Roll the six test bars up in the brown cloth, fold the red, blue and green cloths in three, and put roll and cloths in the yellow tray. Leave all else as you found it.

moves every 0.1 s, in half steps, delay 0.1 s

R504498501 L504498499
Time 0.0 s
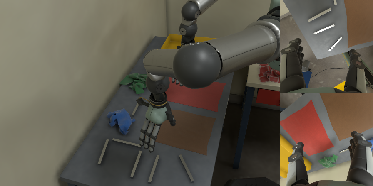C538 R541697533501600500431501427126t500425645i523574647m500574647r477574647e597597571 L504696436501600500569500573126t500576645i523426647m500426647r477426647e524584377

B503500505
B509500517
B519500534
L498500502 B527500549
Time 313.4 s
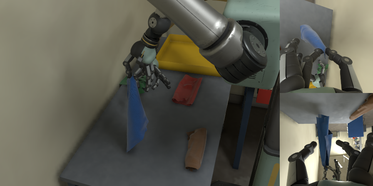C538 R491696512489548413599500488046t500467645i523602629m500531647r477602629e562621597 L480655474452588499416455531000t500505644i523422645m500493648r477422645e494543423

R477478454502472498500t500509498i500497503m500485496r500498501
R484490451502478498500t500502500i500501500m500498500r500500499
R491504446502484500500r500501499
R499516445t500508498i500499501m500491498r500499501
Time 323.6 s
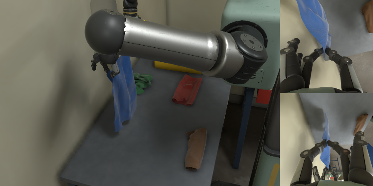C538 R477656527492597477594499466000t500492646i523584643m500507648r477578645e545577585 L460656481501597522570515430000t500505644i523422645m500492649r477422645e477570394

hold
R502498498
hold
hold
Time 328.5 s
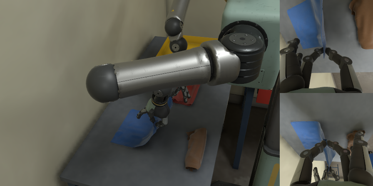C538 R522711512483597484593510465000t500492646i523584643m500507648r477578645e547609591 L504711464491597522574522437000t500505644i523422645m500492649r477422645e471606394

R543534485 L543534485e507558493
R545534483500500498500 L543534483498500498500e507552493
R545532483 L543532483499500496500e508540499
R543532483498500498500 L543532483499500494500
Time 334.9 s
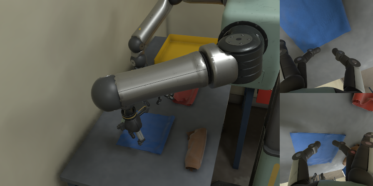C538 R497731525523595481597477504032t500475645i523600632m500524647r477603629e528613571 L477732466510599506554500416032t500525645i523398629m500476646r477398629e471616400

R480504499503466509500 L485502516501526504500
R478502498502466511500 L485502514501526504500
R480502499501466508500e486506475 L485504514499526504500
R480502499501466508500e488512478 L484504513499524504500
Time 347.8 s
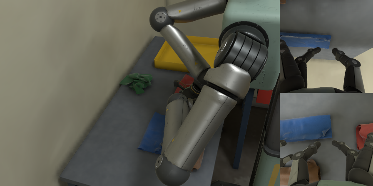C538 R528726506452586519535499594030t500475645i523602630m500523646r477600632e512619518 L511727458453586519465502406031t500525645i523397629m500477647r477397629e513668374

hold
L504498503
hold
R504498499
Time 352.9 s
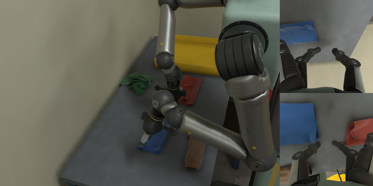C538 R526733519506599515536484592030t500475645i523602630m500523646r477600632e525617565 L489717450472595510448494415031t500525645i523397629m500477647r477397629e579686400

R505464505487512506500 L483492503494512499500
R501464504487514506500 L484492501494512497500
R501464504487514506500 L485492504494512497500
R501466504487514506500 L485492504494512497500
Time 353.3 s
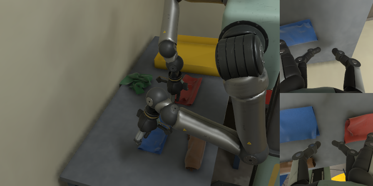C538 R526725520502600505546495589030t500475645i523602630m500523646r477600632e531611576 L486716451474596509440492420031t500525645i523397629m500477647r477397629e576687407

R502472502489512504500 L489494502496510497500e483504519
R502482502493508503500 L493494503498506498500e486504508
R500490498
hold
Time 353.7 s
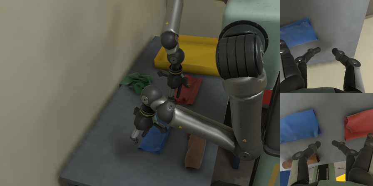C538 R526722521500600500550500586030t500475645i523602630m500523646r477600632e536609581 L484715451476597509437492423031t500525645i523397629m500477647r477397629e573688410

hold
hold
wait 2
R502500498 L501500496
hold
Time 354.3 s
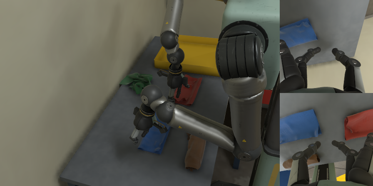C538 R526722521500600500550499586030t500475645i523602630m500523646r477600632e536609581 L484715451476597509437491423031t500525645i523397629m500477647r477397629e573688410

hold
L502498498
B502495495
B507484482
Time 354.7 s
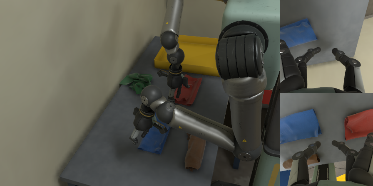C538 R526722521500600501551499586030t500475645i523602630m500523646r477600632e536609582 L484715452476597509436492423031t500525645i523397629m500477647r477397629e573688411

B513471466
R502502511 B518459453
L502498512498502502500 B522449443
B523446440
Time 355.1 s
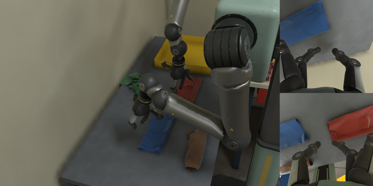C538 R534722547501600501562499579030t500475645i523602630m500523646r477600632e553609606 L483715484478597512427492433031t500525645i523397629m500477647r477397629e566688431

B521448441
B518454447
B515463457
B510477472
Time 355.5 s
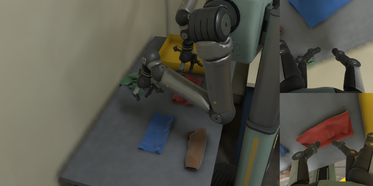C538 R550722578500600500573500568030t500475645i523602630m500523646r477600632e576609632 L489715524479597515417491445031t500525645i523397629m500477647r477397629e563687457

R497498491500500500500 B504491488
hold
R495496491
hold
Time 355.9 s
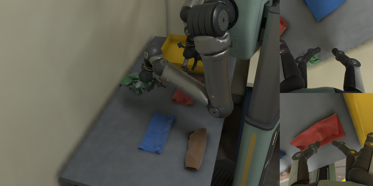C538 R551722579500600500574500567030t500475645i523602630m500523646r477600632e579609635 L489715527480597516416491447031t500525645i523397629m500477647r477397629e563687461

hold
hold
hold
hold
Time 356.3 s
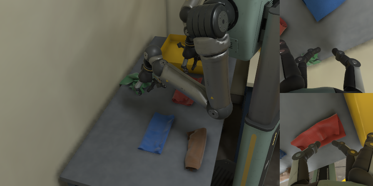C538 R551722581500600500575500567030t500475645i523602630m500523646r477600632e580609635 L490715528480597516416491447031t500525645i523397629m500477647r477397629e562688461

hold
hold
R487496506500506500500 L499496504498502502500
R471492515500514500500 L498494512
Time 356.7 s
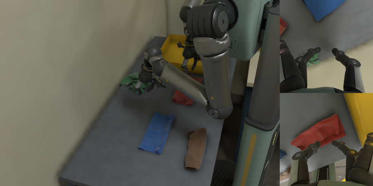C538 R550722581500600500576500565030t500475645i523602630m500523646r477600632e579609635 L490715528479597516415490447031t500525645i523397629m500477647r477397629e561688461

R453490527500524500500 L495490517495506503500
R440488532500530500500 L494488521493508503500
R433484535500534500500 L494486523493508503500
R433484535502532500500 L492486523493506503500
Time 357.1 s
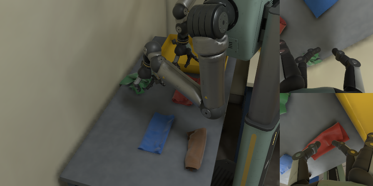C538 R538720588501600500588500548030t500475645i523602630m500523646r477600632e578607635 L488713533478597512413486452031t500525645i523397629m500477647r477397629e555689463

R433484535502532502500 L494486523493508505500
R433486535500534502500 L494486523495508503500
R437492534500534500500 L494486521495506503500
R438496532502532500500e469500481 L494486523496506501500
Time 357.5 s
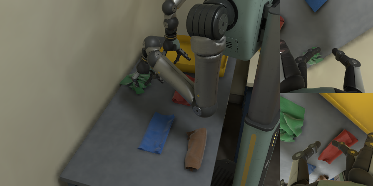C538 R524717596500600500597500525030t500475645i523602630m500523646r477600632e574607633 L487710538476597509411482457031t500525645i523397629m500477647r477397629e548689467

R438500532502532500500 L494486523498508502500
R436502532500532502500 L494488523500508502500
R438504530500532502500 L494490523498508500500
R438504532502534500500 L494488525498508500500
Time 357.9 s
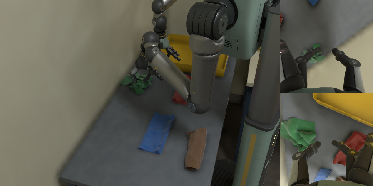C538 R510718603500600500600500501030t500475645i523602630m500523646r477600632e568608628 L485707543476597509409481463031t500525645i523397629m500477647r477397629e544688472

R438504532502532500500 L494488523498506502500
R438502530500532502500 L494488523500506502500
R451502524500526502500 L495490517500506500500
R467500517502518500500 L498492512500504500500
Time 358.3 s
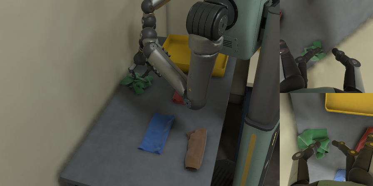C538 R496719610501600500597499476030t500475645i523602630m500523646r477600632e561611622 L483705549476597509407480468031t500525645i523397629m500477647r477397629e541687477

R484498509502510500500 L501494506
hold
L502498498
hold
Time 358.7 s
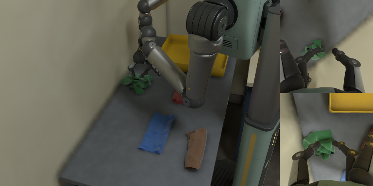C538 R495719611500600500596500473030t500475645i523602630m500523646r477600632e559612620 L483705550476597509407480468031t500525645i523397629m500477647r477397629e541687478

R502500498e496500497 L500500498e497506508
R500510498e496510497 L500510498e497516508
R500524498e496528497 L502524498e497528506
R502538498e498540498 L502538498e498538502
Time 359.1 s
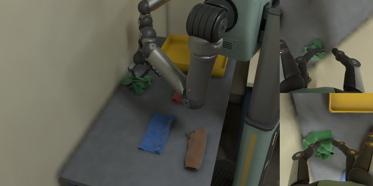C538 R495722611500600500596500473030t500475645i523602630m500523646r477600632e559614620 L483708549476597509407480468031t500525645i523397629m500477647r477397629e541691478

R502544498e498546498 L500546498e496542501
R502542498e498546498 L500544498e496542501
R500532498e498538498 L502532498e497538506
R502516498 L502516498e499522508
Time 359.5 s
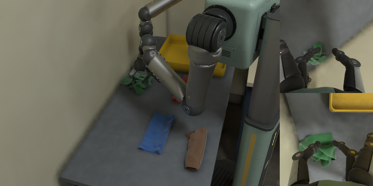C538 R495732611500600500596500473030t500475645i523602630m500523646r477600632e559623620 L483717549476597509407480468031t500525645i523397629m500477647r477397629e541700478

Le497506506
hold
hold
hold
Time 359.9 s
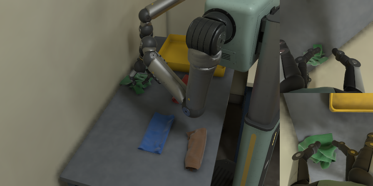C538 R495732611500600501596500473030t500475645i523602630m500523646r477600632e559624621 L483717549476597509407480468031t500525645i523397629m500477647r477397629e541701479

R498506500500498500500
R496514499
R494524499498496500500
R492528499498496498500
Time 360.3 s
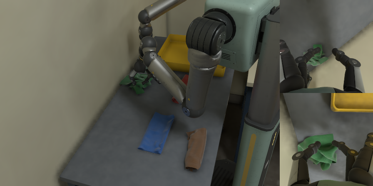C538 R494735611501600500597499475030t500475645i523602630m500523646r477600632e558626619 L483717549476597509407480468031t500525645i523397629m500477647r477397629e541701478

R494526499500496498500
R496518497
R498510498500498500500
hold
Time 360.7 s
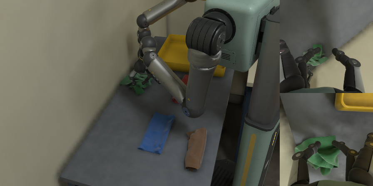C538 R492739611502600500597498477030t500475645i523602630m500523646r477600632e555629615 L483717549476597509407480468031t500525645i523397629m500477647r477397629e541701478

R502498498 L502498500
hold
hold
R502508500
R502518500
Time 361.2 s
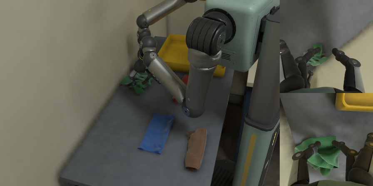C538 R492740611502600500597498477030t500475645i523602630m500523646r477600632e555630615 L483717550476597509407480468031t500525645i523397629m500477647r477397629e541701479

R504524499
R502522498
R502514498
hold
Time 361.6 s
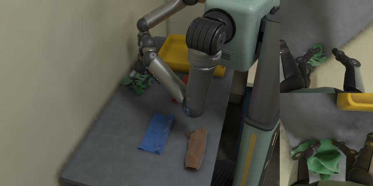C538 R492745611502600500597498477030t500475645i523602630m500523646r477600632e554633614 L483717550476597509407480468031t500525645i523397629m500477647r477397629e541701479

hold
R500500500t500503500m500497500r500503497
R498500500t500504500m500496500
R498500500
R498500500t500504500m500496500
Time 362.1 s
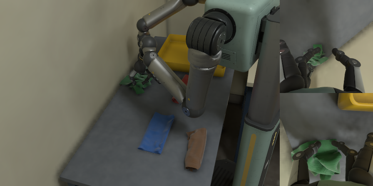C538 R492745611502600499597498477024t500478645i523602630m500520646r477599632e554633613 L483717550476597509407480468031t500525645i523397629m500477647r477397629e541701479

R498498500t500504500m500496500
R498498500t500504501
R498500500t500504501m500496501
R496500499t500504500
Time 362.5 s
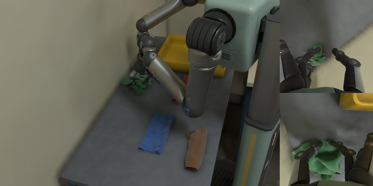C538 R491745611502600500597498477016t500482645i523602630m500516646r477599632e553633612 L483717550476597509407480468031t500525645i523397629m500477647r477397629e541701479

R498500500t500505500m500496500
R498500500t500505500m500495500
R498500500t500505500m500495500
R498500500t500505500m500496500
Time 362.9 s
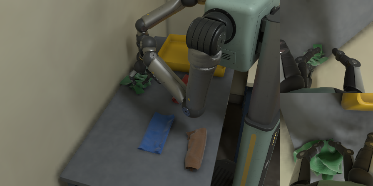C538 R490745611502600500597498477006t500487645i523602630m500511646r477599632e552633611 L483717550476597509407480468031t500525645i523397629m500477647r477397629e541701479

R498500500t500505500m500496500
R498500500t500505500m500495500
Rt500505500
R498500500t500506500m500499500
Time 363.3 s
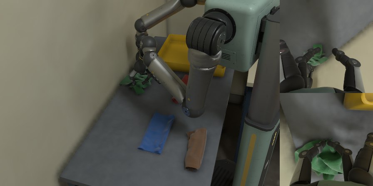C538 R489744612502600500597498477002t500490646i523602630m500509647r477599632e552633610 L483717549476597509407480468031t500525645i523397629m500477647r477397629e541701479

Rt500503499m500496499
Rt500510495i500498502m500485493r500502498
Rt500516491i500494505m500474487r500499501
R502502498t500520489m500468482r500496503
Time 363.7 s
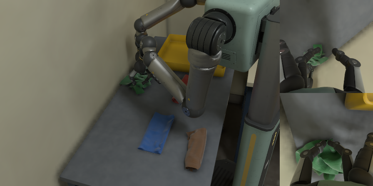C538 R489745612502600500597498477000t500492645i523601631m500509647r477598633e551634609 L483717550476597509407480468031t500525645i523397629m500477647r477397629e541701479

Ri500494505r500494504
Ri500494505r500494505
Ri500493505m500470483r500493504
R506494499t500518490i500493505m500471484r500493504
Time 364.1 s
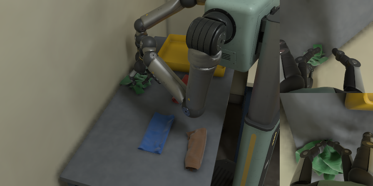C538 R489745612502600500597498477000t500492645i523594636m500509647r477592637e551634609 L483717549476597509407480468031t500525645i523397629m500477647r477397629e541701479

R511486498500498502500t500517491m500472485r500493504
R517478497500496502500i500496503m500473486r500493504
R523472494499494504500r500493504
R532476489500492502500i500499501m500474486r500494503
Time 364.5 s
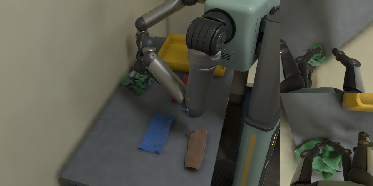C538 R492741611500600499598500480000t500492645i523588641m500509647r477583643e555630615 L483717550476597509407480468031t500525645i523397629m500477647r477397629e541701479

R539484488500490500500t500516492i500501499
R539490486500490500500m500474487r500497501
R537492484500490500500
R537492486500488500500
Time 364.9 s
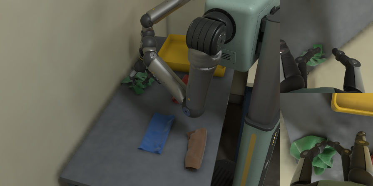C538 R499738609500600500599500487000t500492645i523585642m500509647r477578645e561627622 L483717550476597509407480468031t500525645i523397629m500477647r477397629e541701479

R539492486500488500500
R541492485500490500500m500475487
R539492486500490500500
R539492486498488498500
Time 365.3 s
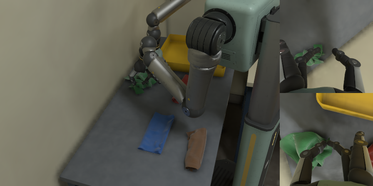C538 R508737606500600500600500496000t500492645i523585643m500509647r477578645e567625627 L483717550476597509407480468031t500525645i523397629m500477647r477397629e541701479

R537492486500488498500
R531494487500492500500
R524496492500494500500
R513496494
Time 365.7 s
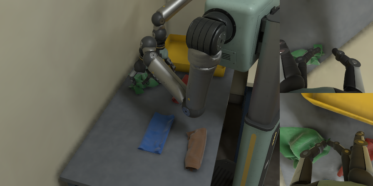C538 R514736604500600500600500503000t500492645i523585643m500509647r477578645e571624630 L483717550476597509407480468031t500525645i523397629m500477647r477397629e541701479

hold
hold
hold
hold
R509500493500504500500
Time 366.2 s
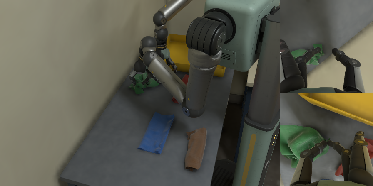C538 R514736603500600500600500503000t500492645i523585643m500509647r477578645e571623630 L483717550476597509407480468031t500525645i523397629m500477647r477397629e541701479

R516500489500508500500
R523500482500512500500
R526498478500514500500
R531500475500516500500e509500506
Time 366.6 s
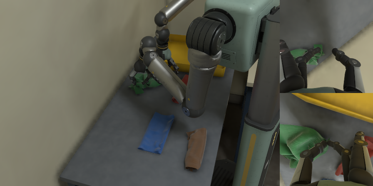C538 R519736600500600500600500495000t500492645i523585643m500509647r477578645e573624631 L483717550476597509407480468031t500525645i523397629m500477647r477397629e541701479

R533500475500516500500
R533500475500516500500
R528500476500516500500
R524500480500512500500
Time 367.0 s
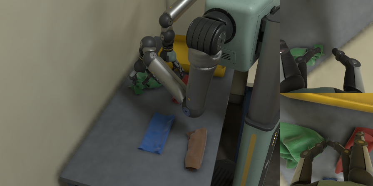C538 R525736595500600500599500483000t500492645i523585643m500509647r477578645e575625633 L483717550476597509407480468031t500525645i523397629m500477647r477397629e541700479

R519500485500508500500
R510498491
R505498497500502500500
R500498498
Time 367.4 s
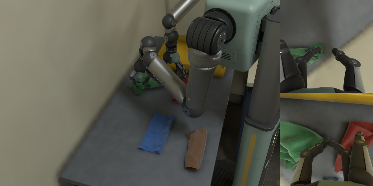C538 R527736593500600500598500479000t500492645i523585643m500509647r477578645e576626633 L483717550476597509407480468031t500525645i523397629m500477647r477397629e541700479

hold
hold
hold
hold
Le491502494
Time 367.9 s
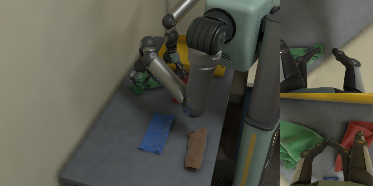C538 R527736593500600500598500479000t500492645i523585643m500509647r477578645e576626633 L483717550476597509407480468031t500525645i523397629m500477647r477397629e541700479

Le475502482
Le464500472
Le460498471
L502498498500502500500e460496473
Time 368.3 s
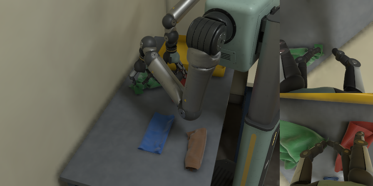C538 R527736593500600500598500479000t500492645i523585643m500509647r477578645e576626633 L483717550476597509407480468031t500525645i523397629m500477647r477397629e534701473

L502498498e461496477
Le459494479
L500498502e464492488
L497498516498506498500e479494515
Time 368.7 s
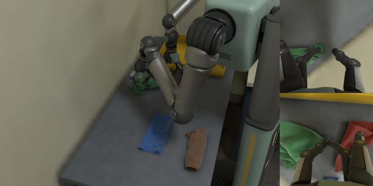C538 R527736593500600500598500479000t500492645i523585643m500509647r477578645e576626633 L483717550476597509407480470031t500525645i523397629m500477647r477397629e526699468

L492498533497514495500
L491496551493520495500
L487494563491524494500
L485494566491526492500
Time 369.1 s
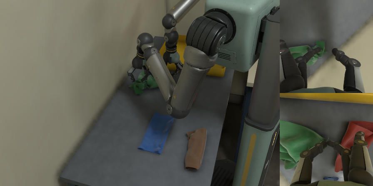C538 R527736593500600500598500479000t500492645i523585643m500509647r477578645e576626633 L480717562482598507403483485031t500525645i523397629m500477647r477397629e524698481

L485494566493526493500
L485494566493526493500
L485494562493526493500
L490496549495520495500
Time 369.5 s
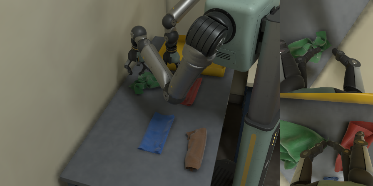C538 R527736593500600500598500479000t500492645i523585643m500509647r477578645e576626633 L477716576489599504401489505031t500525645i523397629m500477647r477397629e522692497

L493496531496514497500
L498496514
hold
L500498498502500500500
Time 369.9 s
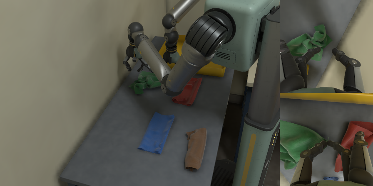C538 R527736593500600500598500479000t500492645i523585643m500509647r477578645e576626633 L477716579490599503401490510031t500525645i523397629m500477647r477397629e521690502

L500500498
hold
hold
hold
R499498496 L499498494 B500500499
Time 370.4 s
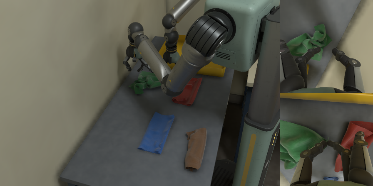C538 R527736594500600500598500479000t500492645i523585643m500509647r477578645e576626633 L476716579490599504401490510031t500525645i523397629m500477647r477397629e521690502

R495498491500498500500 L496498487500498500500 B500500496
R492498488500496500500 L493498481500496500500 B501499492
R488498486500496500500 L490498476500496500500 B501499489
R483500481500494500500 L485498471500494500500 B501499486
